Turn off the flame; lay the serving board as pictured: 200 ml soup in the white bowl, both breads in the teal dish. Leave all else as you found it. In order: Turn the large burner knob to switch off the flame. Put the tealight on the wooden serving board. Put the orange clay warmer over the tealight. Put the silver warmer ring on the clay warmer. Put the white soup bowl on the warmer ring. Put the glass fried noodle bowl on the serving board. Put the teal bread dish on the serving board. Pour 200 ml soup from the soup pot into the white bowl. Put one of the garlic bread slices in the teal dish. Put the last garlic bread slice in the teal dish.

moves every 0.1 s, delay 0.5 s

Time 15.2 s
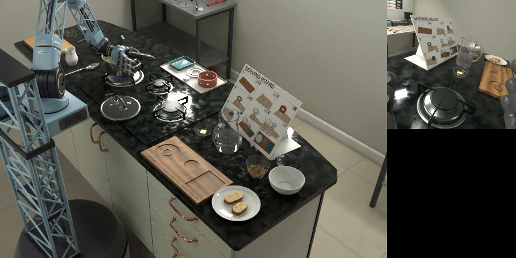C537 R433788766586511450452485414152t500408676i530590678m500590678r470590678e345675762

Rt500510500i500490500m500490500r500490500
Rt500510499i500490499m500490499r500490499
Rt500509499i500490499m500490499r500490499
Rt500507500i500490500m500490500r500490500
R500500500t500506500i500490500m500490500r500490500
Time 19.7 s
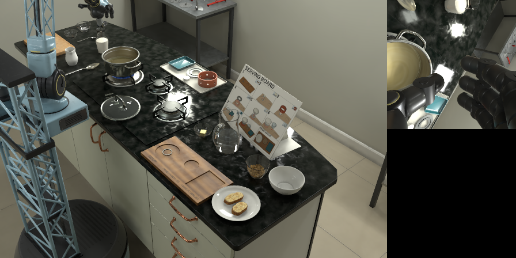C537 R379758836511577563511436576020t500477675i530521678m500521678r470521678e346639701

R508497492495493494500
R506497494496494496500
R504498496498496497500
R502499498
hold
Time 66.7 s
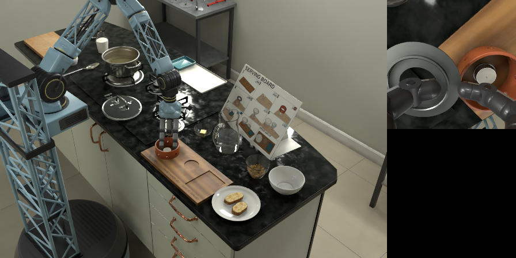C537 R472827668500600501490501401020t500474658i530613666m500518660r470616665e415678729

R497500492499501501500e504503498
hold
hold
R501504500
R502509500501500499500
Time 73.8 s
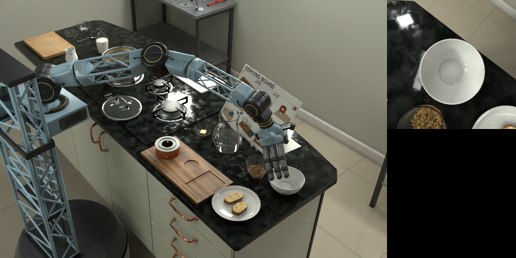C537 R591807602544589488474500404152t500385659i530619660m500616662r470618660e462730669

R501509499t500513509i500489508m500489508r500489508
R501508499t500513509i500488508m500489508r500489507
R501508499499500500500t500509506i500489508m500494504r500493505
R501509498i500496503m500495503r500495503
R501509499t500504503i500496503m500496503r500496503
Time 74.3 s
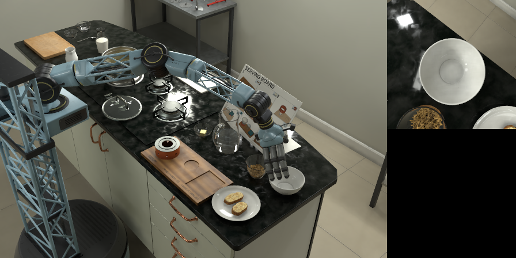C537 R591808602544589488474500404152t500385661i530613663m500612664r470613663e463731669

R501508498t500504502i500499501m500498501r500498501
R501508498t500509504i500495502m500496502r500496502
R501509498t500501500i500498501m500498501r500498501
R501511499
R502512499
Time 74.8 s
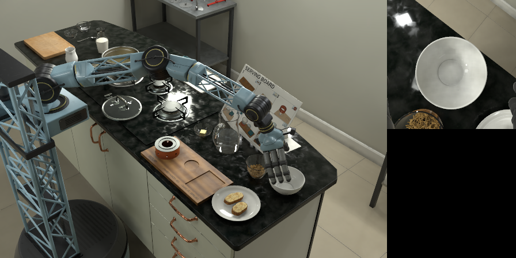C537 R592813601544589488474500404152t500400672i530598674m500599673r470599673e463735667

R503514499
R503515499
R503517499
R504517499
R504517499
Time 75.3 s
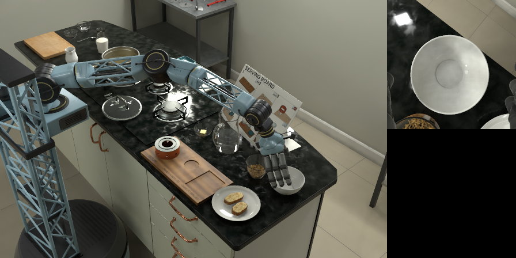C537 R593817600544589488474500404152t500404674i530595676m500595675r470596675e464737666

R504516498
R503515499
R502510500
R501503500
hold
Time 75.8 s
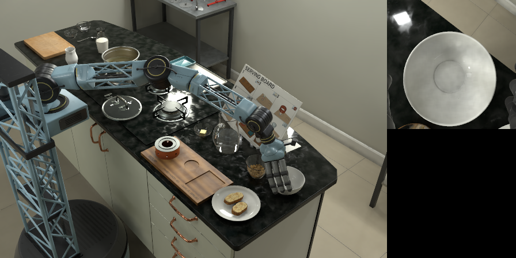C537 R595827600543589488474499404152t500403673i530595676m500595675r470596675e465745662

R499500500
Ri500498501m500499501r500499501
Rt500503502i500494503m500495503r500496503
Rt500507503i500491503m500492503r500492503
Rt500510503i500489502m500489502r500489502
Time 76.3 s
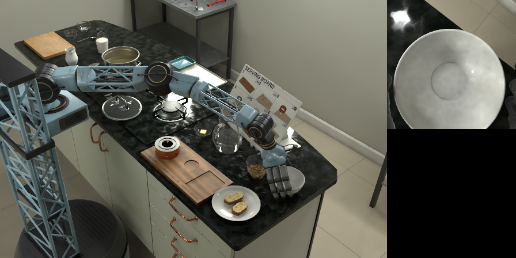C537 R596832599544589488474499404152t500403673i530595676m500595675r470596675e465748661

Rt500510502i500489501m500489501r500489501
Ri500490500m500489500r500490500
Rt500492497i500490499m500490499r500490499
Ri500492499m500502499r500490499
Rt500508503i500502500m500501501r500501501
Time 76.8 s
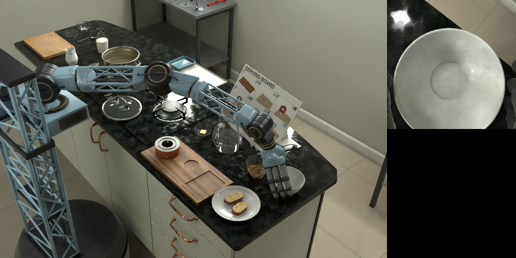C537 R596832599544589488474500404152t500406675i530588678m500589678r470590678e465748661

Rt500520506m500498502r500502502
Rt500526507i500502501m500492502r500499502
Rt500517505i500492503m500491502r500493502
Rt500515503i500487502m500487502r500489501
Rt500515503i500487502r500489502
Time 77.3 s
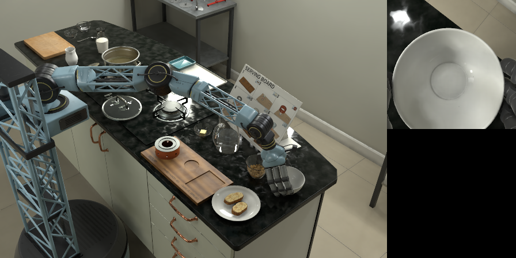C537 R596832599544589488474500404150t500405674i530574678m500579678r470573678e465748661

hold
R500498500t500517504i500490502r500492502
R500488500
R500476500500501500500e499491504
R499462501
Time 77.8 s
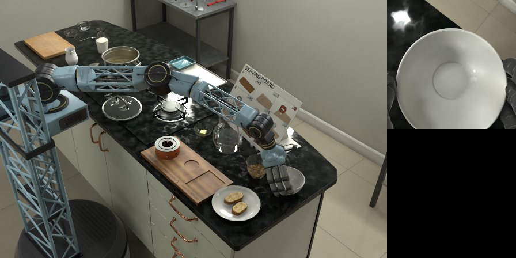C537 R596832599544589488474500404142t500414677i530578679m500580678r470577679e465748661

R497456502
R489454503500501500500
R479459504500502500500
R468470508500503501500
R460482510500504501500e489460543
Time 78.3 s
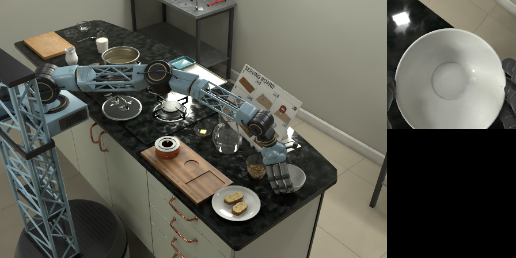C537 R596824599544589487473499404142t500414676i530577679m500579678r470576679e465745662

R453490511500505501500
R449491512499506501500
R446490513499506502500
R445490513500506502500
R446491512500506502500e477466533
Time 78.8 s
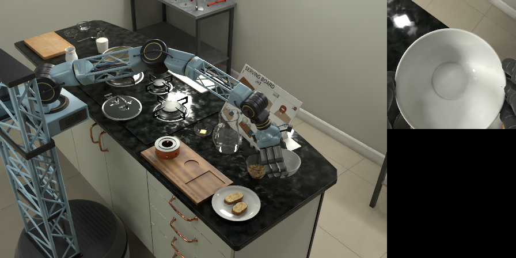C537 R584807602543589486469500405142t500414676i530577679m500579678r470576679e460724676

R446491512500506502500e477470532
R446491513500506502500e475471530
R446490512500506502500e473470527
R445490512500506502500e473472525
R446490512500506502500
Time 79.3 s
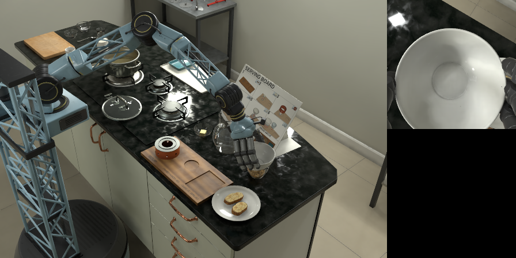C537 R557803608542589482460500408142t500414676i530577679m500579678r470576679e449703695

R447492514500506502500
R447493516500506501500
R448496520499506501500e469480526
R449499523499506501500e469484529
R452503527500506501500e469488530
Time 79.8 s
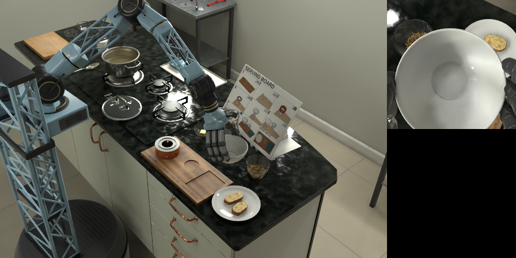C537 R533799613539590479452500412142t500414676i530577679m500579678r470576679e438690706

R454505530500507501500e468489529
R456509534500507501500e469492530
R459511537499506501500e469495532
R462514538499506500500e470499533
R463514539499506500500e469502534
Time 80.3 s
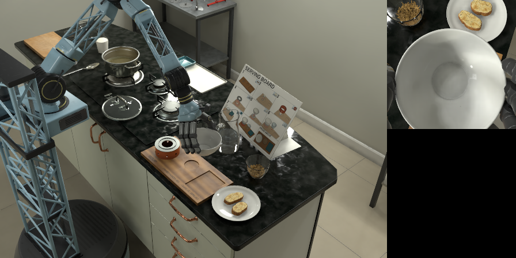C537 R506797623537590475443500418142t500414676i530577679m500579678r470576679e421677717

R463515540499506500500e469504534
R464515540499505500500e468507535
R468513534500505500500
R475510526500504500500
R485506515
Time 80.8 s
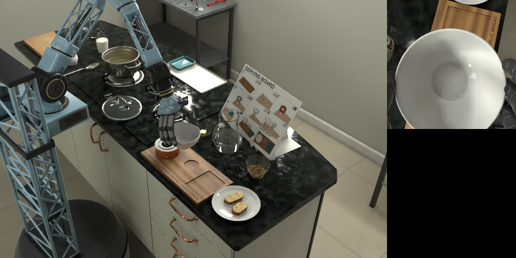C537 R483804643534589470434500425142t500414676i530577679m500579678r470576679e402672735

R494503507
hold
hold
R500500500
R498506499i500491502m500488503r500493501
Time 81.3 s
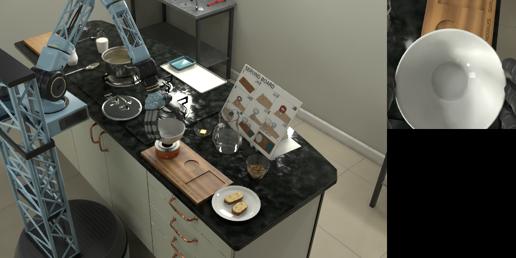C537 R469810658532589467428500430142t500414676i530577679m500579678r470576679e390673746

R497512499501500499500
R497514499
R498511499
R499506500
R499502501
hold
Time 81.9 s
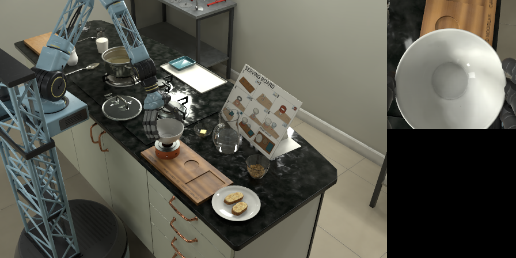C537 R468812658532589467428500430142t500414676i530577679m500579678r470577679e390673745

hold
R500500500t500513503i500493501m500490502r500494501
Rt500504502i500498501m500497501r500498501
Rt500499500i500501500m500501500r500501500
hold
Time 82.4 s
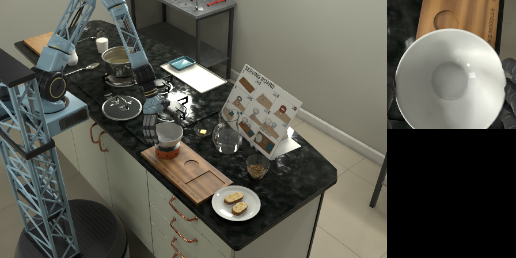C537 R467816658532589468428501430142t500414676i530578679m500579678r470577679e393671742

Ri500501500m500501500r500501500
Rt500500501i500501500r500501500
Rt500498500i500503500m500503500r500503500
Rt500496501i500508500m500505501r500509500
Rt500496500i500511499m500508500r500512499
Rt500493497i500510498m500509498r500511498
Rt500496497m500506498
Rt500497498i500503499
Rt500499500
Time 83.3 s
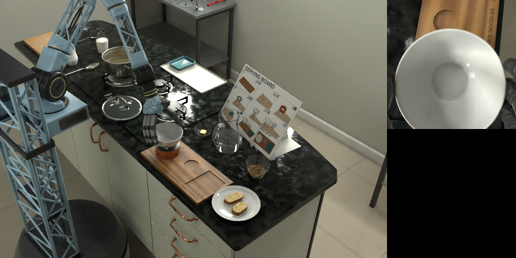C537 R467816658532589468428501430150t500410676i530581678m500583678r470580679e393672742

Rt500500501
hold
hold
Rt500501500
hold
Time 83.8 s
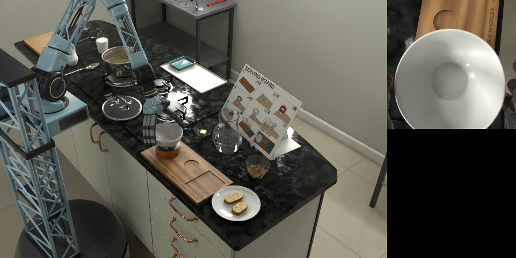C537 R467816658532589468428501430152t500403674i530593677m500593676r470593677e393671742

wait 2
R501489500t500504501i500496501m500498501r500495501e491501507
R503478498t500508502i500493502m500494502r500492502e484499510
R510473490500498500500t500510502i500490502m500491502r500489501
R521477479500496501500t500509501i500489501m500490501r500489500e509497491
R531487469501495501500t500509500i500489500m500489500r500489500e527503484
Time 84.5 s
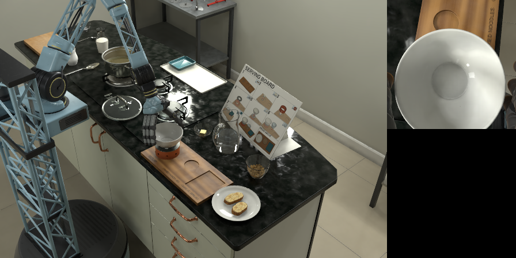C537 R467816658532589468428501430152t500404674i530594676m500593676r470593677e393671742

R534496466501494501500t500509499i500490499m500490499r500491499
R534501465500493501500t500508499i500497499m500491499r500496499
R535501464500493501500t500506500i500496500m500496500r500497500
R537501463501493501500t500500501r500498500e539507466
R539501463501493500500t500507502i500491501m500494501r500493501e539509466
